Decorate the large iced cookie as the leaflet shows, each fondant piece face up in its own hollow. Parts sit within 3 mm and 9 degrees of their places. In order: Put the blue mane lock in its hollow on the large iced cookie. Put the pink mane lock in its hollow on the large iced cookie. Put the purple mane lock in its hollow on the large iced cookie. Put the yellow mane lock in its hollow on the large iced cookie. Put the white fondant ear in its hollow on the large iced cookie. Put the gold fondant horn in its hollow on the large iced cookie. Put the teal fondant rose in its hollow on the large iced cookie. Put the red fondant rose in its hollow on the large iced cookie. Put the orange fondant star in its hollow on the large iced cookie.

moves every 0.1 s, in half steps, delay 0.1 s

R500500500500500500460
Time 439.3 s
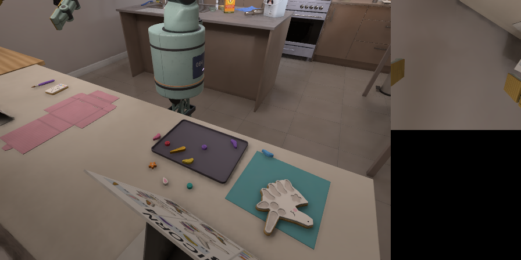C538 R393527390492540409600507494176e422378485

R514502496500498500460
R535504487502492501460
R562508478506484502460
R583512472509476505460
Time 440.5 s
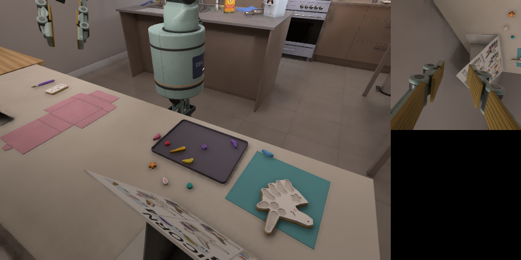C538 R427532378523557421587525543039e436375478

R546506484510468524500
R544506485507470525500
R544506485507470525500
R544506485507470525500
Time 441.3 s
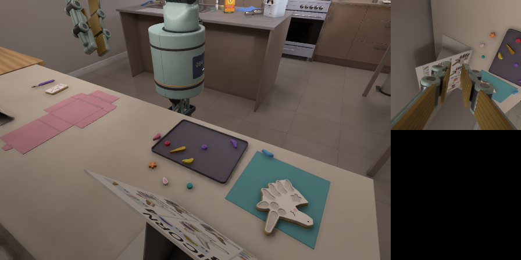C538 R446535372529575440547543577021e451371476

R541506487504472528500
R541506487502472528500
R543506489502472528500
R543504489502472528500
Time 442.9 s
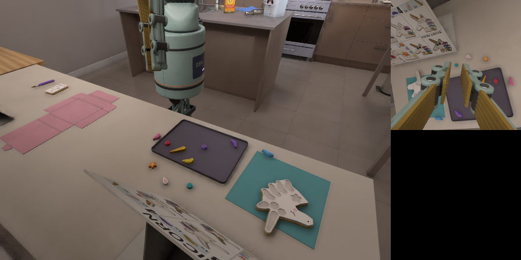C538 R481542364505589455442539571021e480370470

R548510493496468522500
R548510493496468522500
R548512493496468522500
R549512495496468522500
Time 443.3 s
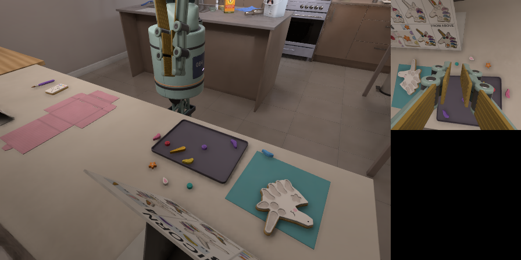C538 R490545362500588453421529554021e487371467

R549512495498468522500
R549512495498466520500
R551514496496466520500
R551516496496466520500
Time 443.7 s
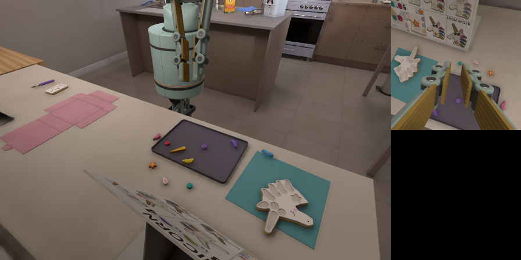C538 R500548362498587451407517533021e494373464

R553516496496466520500
R551518498495466517500
R550520500496466515500
R552522498496464515500
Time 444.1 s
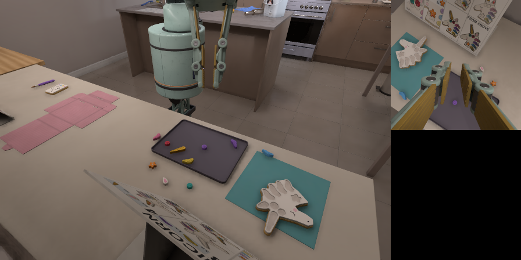C538 R510552361498585448401503509021e500375460

R556522499496464515500
R554524501496464515500
R553526503496464513500
R555530503496462513500
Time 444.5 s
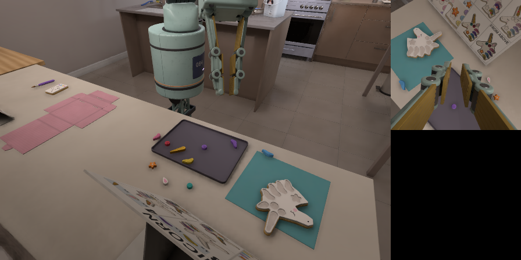C538 R521557362501584445402491484021e507378456

R556530501495462511500
R557532504495462511500
R557536504495462509500
R559540506496460507500
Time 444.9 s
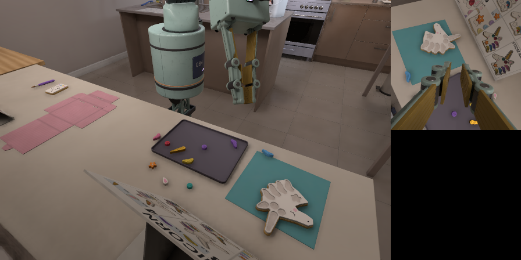C538 R533564362508582444411481460021e513383450

R560548507496460505500
R562554507496460505500
R567564507495460503500
R568574509498460501500
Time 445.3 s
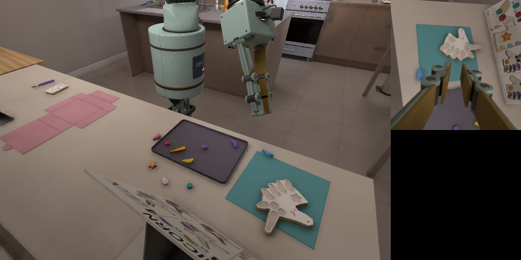C538 R546574364518582445426474437021e518390442

R566588509501466498500
R560596507503474497500
R549600504507484498500
R533594501508490500500
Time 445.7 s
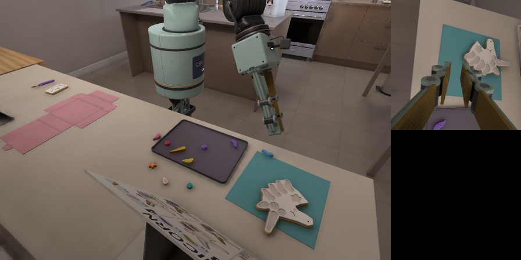C538 R559592365528582450441474423021e526404428

R518578503506494500500
R506560500504498499500
R502536501504500499500
R500514500
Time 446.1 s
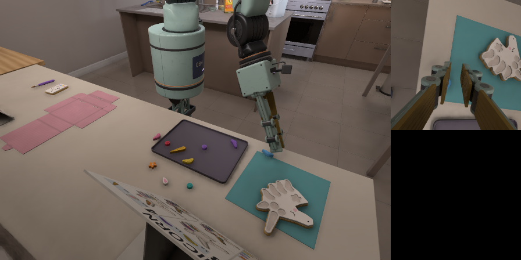C538 R562607365529584455444477420021e532418417

hold
hold
R500500500
R499504504502500499500
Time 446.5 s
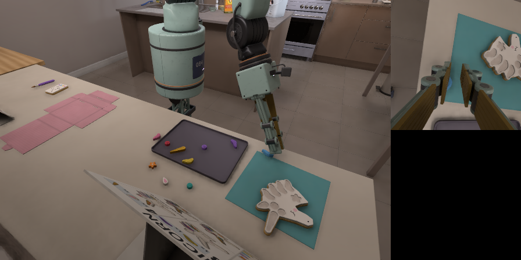C538 R562608365530584455444477420021e532419416

R495508509505500497500
R495514511
R495518509504500499500
R498520506
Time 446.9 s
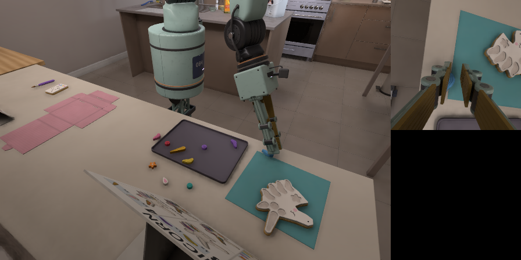C538 R562610367530585457444480420021e531420415

R499518502
R500514500
R500508500
R500504500
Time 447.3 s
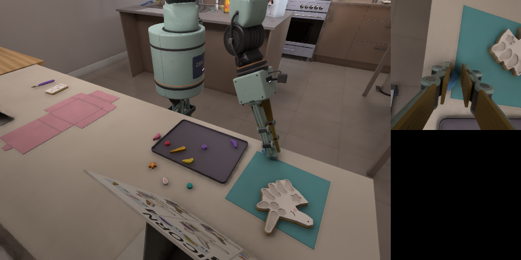C538 R561613367530586458444481420021e532423413

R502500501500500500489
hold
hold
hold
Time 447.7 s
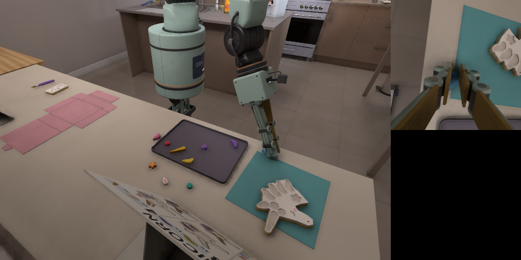C538 R562613367530586458444481420014e532423412

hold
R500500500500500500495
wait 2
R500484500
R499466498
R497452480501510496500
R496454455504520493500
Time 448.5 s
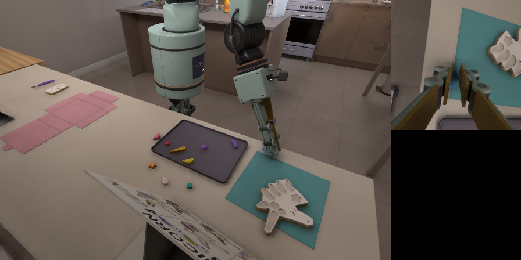C538 R562610367530585458444480420014e531420414

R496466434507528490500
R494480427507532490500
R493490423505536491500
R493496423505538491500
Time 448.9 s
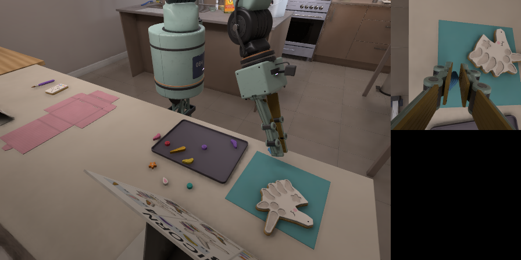C538 R561603356528586457429488430014e528415417

R495498424505538491500
R495502424504536493500
R496508434504532495500
R497512445504528495500
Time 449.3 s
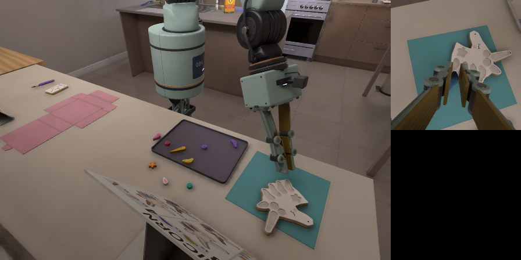C538 R559603340522586455413497450014e528418415

R498518464501518496500
R499520481498510499500
R500514494498504499500
hold
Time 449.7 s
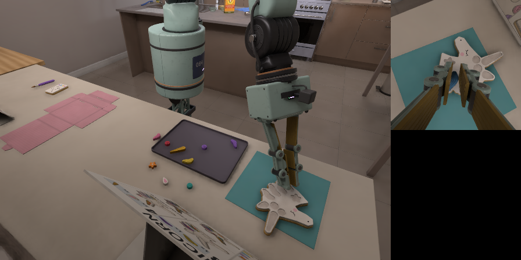C538 R559606332518587454407500463014e529422412

hold
hold
R500508500
R498514501
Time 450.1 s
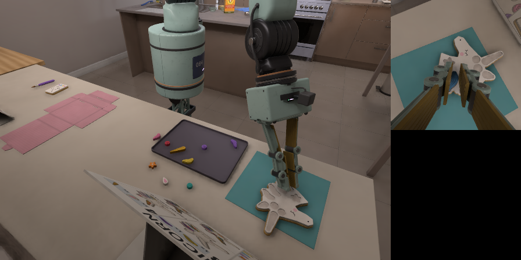C538 R559606331518587454407500463014e529423411

R499518502
R499516502
R500512500
R500510500
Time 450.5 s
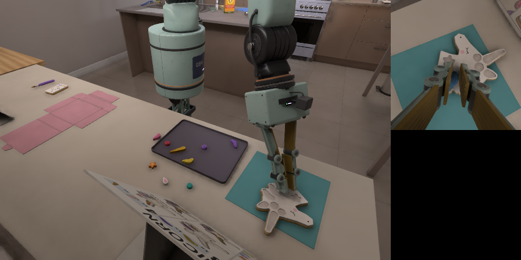C538 R559609332518587454407500463014e530425410

R500504500
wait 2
R500500500500500500514
R500500500500500500504
hold
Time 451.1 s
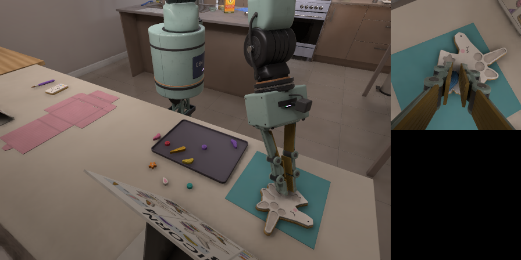C538 R559611332518587454407500463014e530426409

hold
R500492500
R500476500
R485462510500496500524
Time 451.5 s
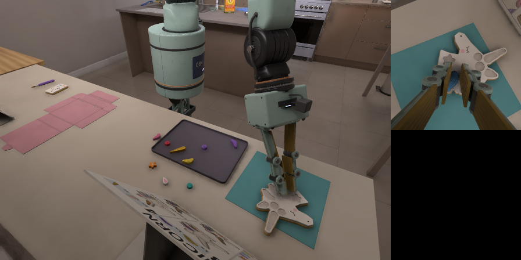C538 R559610332518587454407500463018e530426409

R459456528500492500500
R432464543500486500500
R416480555500482500500
R410492560502482499500
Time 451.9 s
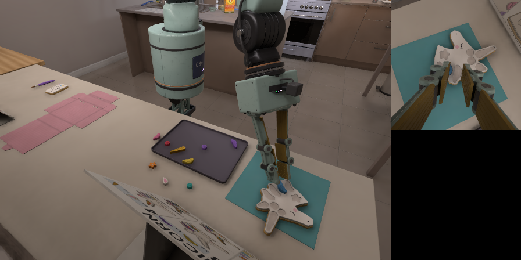C538 R551602336520587454409499459031e523418413

R408498561502482499500
R406498560502480499500
R405502562502480501500
R405502562502480499500
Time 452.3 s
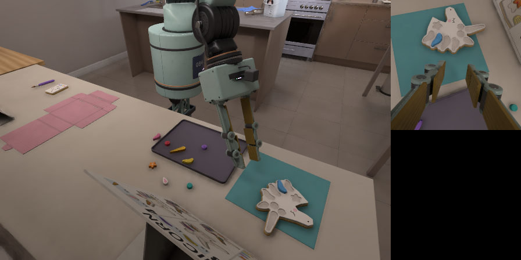C538 R533601349526586457415499447042e506413413

R407500563502480499500
R404502560504480501500
R406504560504482501500
R408506561502482499500
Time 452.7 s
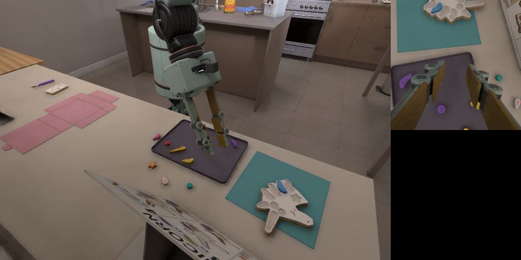C538 R513601361532586461423499436042e486411414

R406508560502480499500
R405508562502480501500
R406506560502480501500
R406510560504482501500
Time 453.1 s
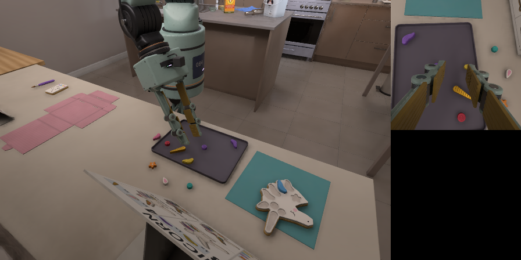C538 R494602373537586465433499426042e465411415

R406512560504482501500
R413516556504482501500
R424518549502484501500
R444522536504488501500
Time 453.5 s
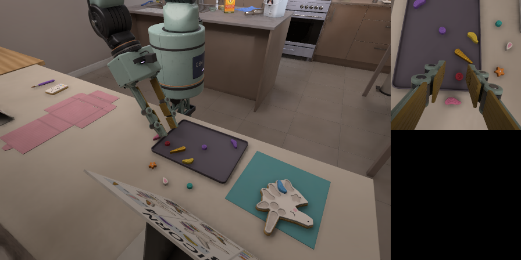C538 R475603386541586470442499418042e444413419

R467524522504492501500
R485520508
R495512503
hold
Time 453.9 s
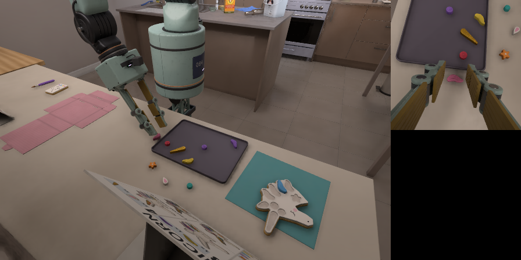C538 R467608391543586473448500415042e433417420

hold
hold
R499508498500498500500
R499516496500496500500
